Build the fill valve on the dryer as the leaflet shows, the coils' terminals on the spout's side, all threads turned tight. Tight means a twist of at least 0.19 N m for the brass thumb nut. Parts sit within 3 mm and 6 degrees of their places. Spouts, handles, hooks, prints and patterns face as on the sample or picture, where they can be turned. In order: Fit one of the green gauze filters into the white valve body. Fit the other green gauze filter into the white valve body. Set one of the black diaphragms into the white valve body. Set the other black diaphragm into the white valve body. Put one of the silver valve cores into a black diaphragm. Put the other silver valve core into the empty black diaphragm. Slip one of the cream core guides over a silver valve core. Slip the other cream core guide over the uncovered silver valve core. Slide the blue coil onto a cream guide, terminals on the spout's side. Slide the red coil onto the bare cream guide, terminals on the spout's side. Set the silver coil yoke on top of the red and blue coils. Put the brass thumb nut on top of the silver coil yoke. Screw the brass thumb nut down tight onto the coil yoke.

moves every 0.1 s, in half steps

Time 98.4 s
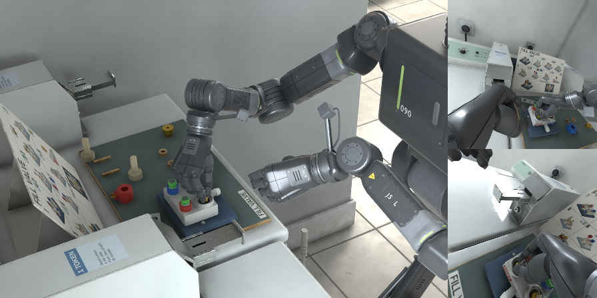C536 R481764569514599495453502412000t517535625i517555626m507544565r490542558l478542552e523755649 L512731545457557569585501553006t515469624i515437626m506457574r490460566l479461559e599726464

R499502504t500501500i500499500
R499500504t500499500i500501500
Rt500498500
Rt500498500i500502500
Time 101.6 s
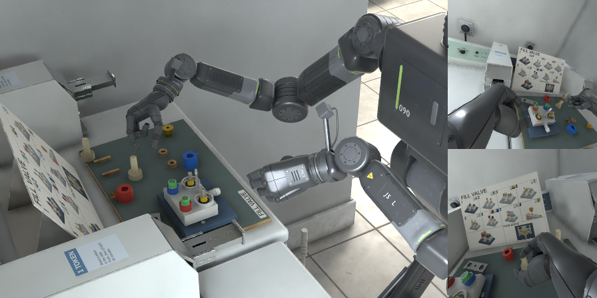C536 R444762616508560421401497488012t516528625i515567625m507543574r490540566l479539559e537763663 L511731545457558569585500553006t515469624i515437626m506457574r490460566l479461559e599726464

R476522536487520493500
R485512523491512496500
R493504511497506497500
hold
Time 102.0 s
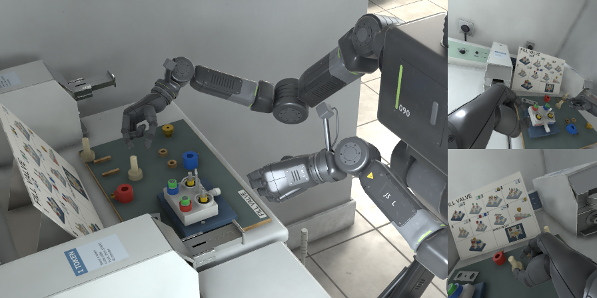C536 R440764620504556417400500496012t516528625i515567625m507543574r490540566l479539559e537763662 L511731545457558569585500553006t515469624i515437626m506457574r490460566l479461559e599726464

R502498498
hold
hold
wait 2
R495500485
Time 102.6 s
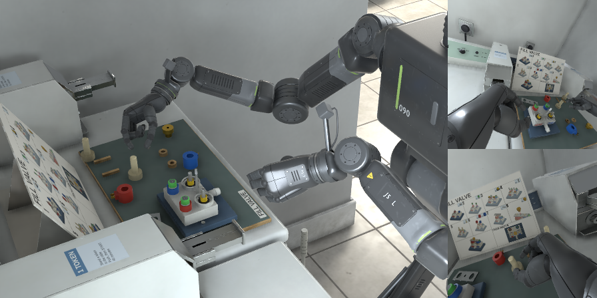C536 R440765620504556417400500496012t516528625i515567625m507543574r490540566l479539559e537763662 L511731545457558569585500553006t515469624i515437626m506457574r490460566l479461559e599726464

R488504471500502502500
R486508462
R489510465
R496510470
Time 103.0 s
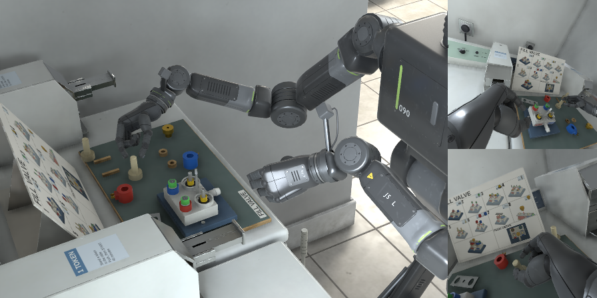C536 R437767613503556417400500497012t516528625i515567625m507543574r490540566l479539559e535764658 L511731545457558569585500553006t515469624i515437626m506457574r490460566l479461559e599726464

R503510478
R505504487
R503500495
hold
hold
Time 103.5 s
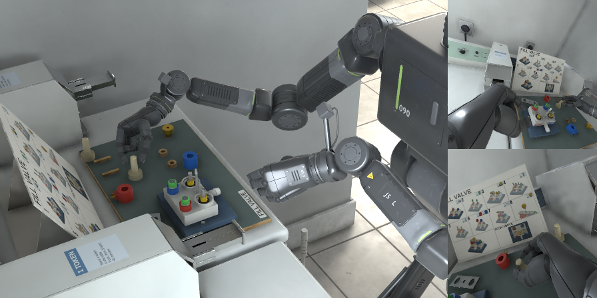C536 R437768611503556417400500497012t516528625i515567625m507543574r490540566l479539559e535764656 L511731545457558569585500553006t515469624i515437626m506457574r490460566l479461559e599726464

hold
R504498499t500504500i500498500
Rt499506500i500495500
R504500499
Rt499505500i500495500
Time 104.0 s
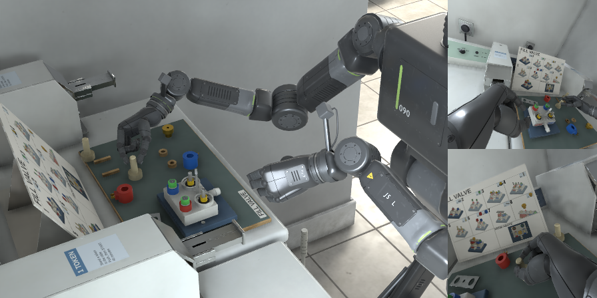C536 R438769610502556417400500497005t515533625i515562625m507543574r490540566l479539559e536765656 L511731545457558569585500553006t515469624i515437626m506457574r490460566l479461559e599726464

R502500500t500505500i501495500
Rt500501500i500498500
Rt501505498i501496498r500500499
R502494498t501510496i501492497m500500497r500500497l500500497
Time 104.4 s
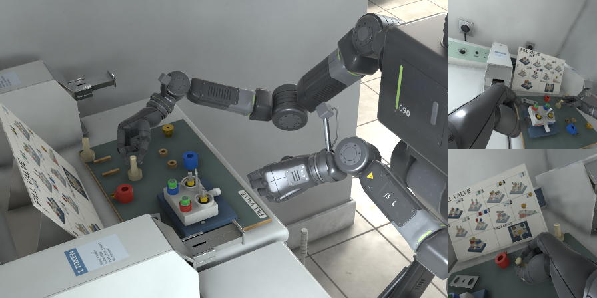C536 R437769611502556417400500497003t515534625i516561625m507543574r490540566l479539559e536765656 L511731545457558569585500553006t515469624i515437626m506457574r490460566l479461559e599726464

R502484498
R507468497500502500500i501492498m500500497r500500497
R523456487500508500500t500508498m500500497r500500497l501501498
R543450475500512500500m500500497l501501498 L504498499
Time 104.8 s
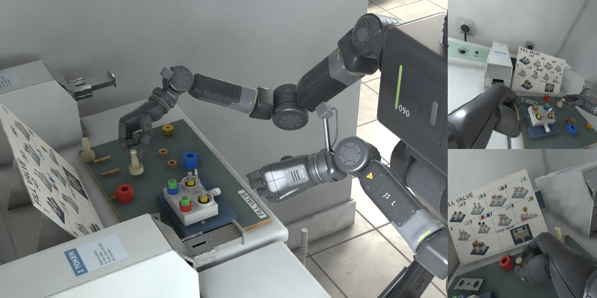C536 R440763609500556417400500500003t515535624i515561625m507544570r490540562l479540556e536765657 L511731545457558569585500553006t515469624i515437626m506457574r490460566l479461559e599726464

R562448461500516502500i501491497m500500497r500500497l501501498e541532491
R574450453500518502500m500500497r500500497l500500498
R581452448500520500500
R582452446500520500500i501492498m500500497r500501497l500500498
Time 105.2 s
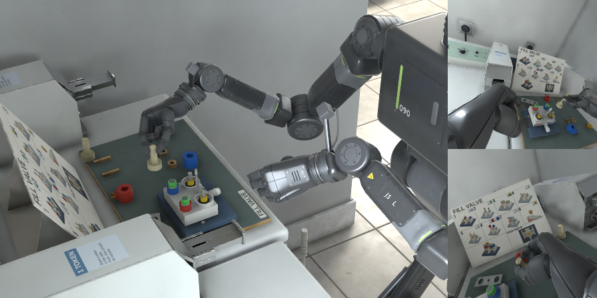C536 R454753600488556418401499514003t515534624i516560625m507544566r491540559l479540553e545771655 L512731545457558569585500553006t515469624i515437626m506457574r490460566l479461559e599726464

R582452446498518500500
R582454446498518500500t501509497m500500497l500501498
R576458451500518500500m500501498r499501499
R569464456500516500500
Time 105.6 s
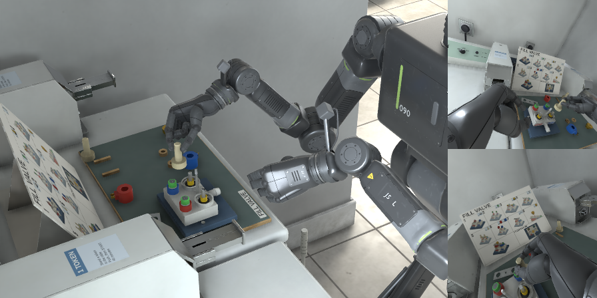C536 R469745590477556420404499527003t515534624i515561625m507544563r490542557l479541551e551776647 L512731545457558569585500553006t515469624i515437626m506457574r490460566l479461559e599726464

R546486469500510500500
R526506483500506500500r500501499l500501500
R510512494
hold
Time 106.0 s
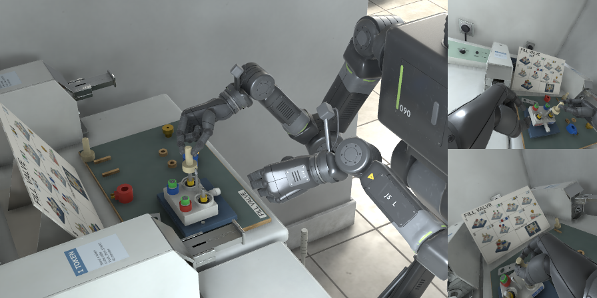C536 R474745586474556421405499531003t515534624i515561625m507545563r490542556l478542551e555779643 L512731545457558569585500553006t515469624i515437626m506457574r490460566l479461559e599726464

hold
R502498500
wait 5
R500498502
hold
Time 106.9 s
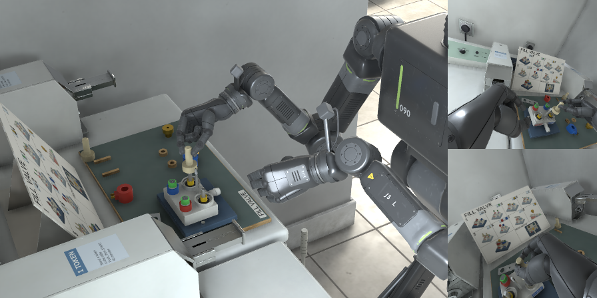C536 R473746586474556421405499531003t515534624i515561625m507545563r490542556l478542551e555779643 L512731545457558569585500553006t515469624i515437626m506457574r490460566l479461559e599726464

hold
R502498500
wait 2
R502506498
R505514497498500502500
R504520499
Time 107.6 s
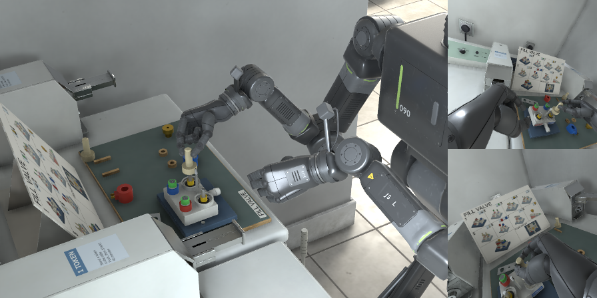C536 R474747586474555421405499531003t515534624i515561625m507545563r490542556l478542551e557779643 L512731545457558569585500553006t515469624i515437626m506457574r490460566l479461559e599726464

R502522500
R502526500
R502532500
R502530500
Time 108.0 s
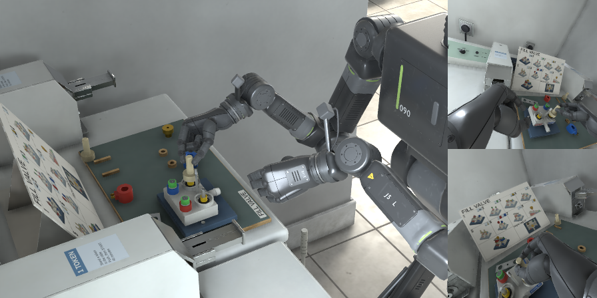C536 R474753586474555421405499531003t515534624i515561625m507545563r490542556l478542551e562781644 L512731545457558569585500553006t515469624i515437626m506457574r490460566l479461559e599726464

R502524500
R502514500
hold
hold
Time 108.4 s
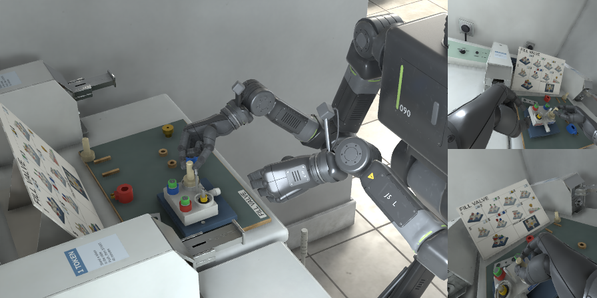C536 R474756586474555421405499531003t515534624i515561625m507545563r490542556l478542551e564781645 L512731545457558569585500553006t515469624i515437626m506457574r490460566l479461559e599726464

R500500500t500506499i501494498
R500498500t500502499i500498499
Rt500499500i500501500
R500496500i500502500
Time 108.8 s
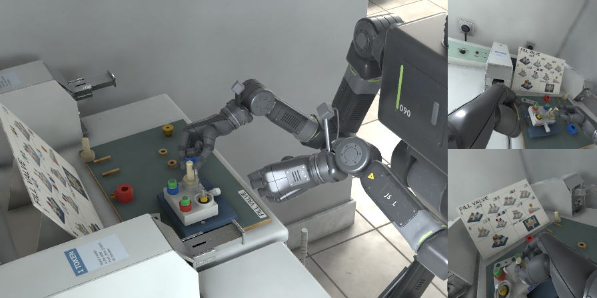C536 R474756586474555421405499531005t515533624i515561625m507545563r490542556l478542551e564781644 L512731545457558569585500553006t515469624i515437626m506457574r490460566l479461559e599726464

Rt500498500i500502500
Rt500498500i500502500
Rt500498500i500502500
Rt500498500m500500502r500500503l501498502
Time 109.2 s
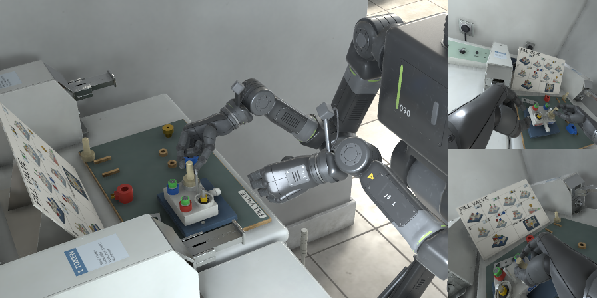C536 R474756586474555421405499531008t515531624i515564625m507545563r490542556l478542551e564781644 L512731545457558569585500553006t515469624i515437626m506457574r490460566l479461559e599726464

Rm499499507r500499504l500499503
R502490500t500497500i500502500m499499507r500497504l501498505
R502474500m500500503r500499505l500499503
R492454507502502498500m500500502
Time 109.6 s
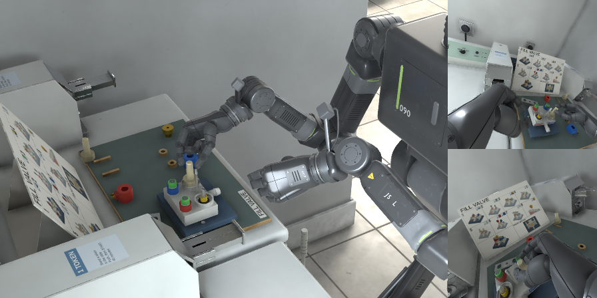C536 R474753586474555421405499531012t515528624i516566625m506544569r490540562l478540556e562781644 L512731545457558569585500553006t515469624i515437626m506457574r490460566l479461559e599726464

R475440519509504496500m500500502r500500504l500500502
R451452536513506495500r500500502
R429484552516506493500m500500502r500500502
R414510565516506491500m500500502r500500502l500500502
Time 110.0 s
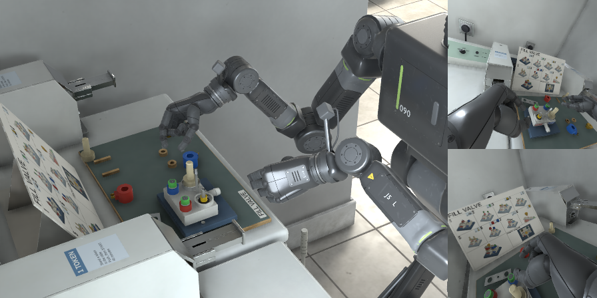C536 R462747595473563427406500535012t515528624i516567625m506543572r490541565l478540557e548775645 L512731545457558569585500553006t515469624i515437626m506457574r490460566l479461559e599726464

R411518570516508493500m500500502
R411520570518508494500m500500502
R411520568518508494500l501499501
R411520568518508494500
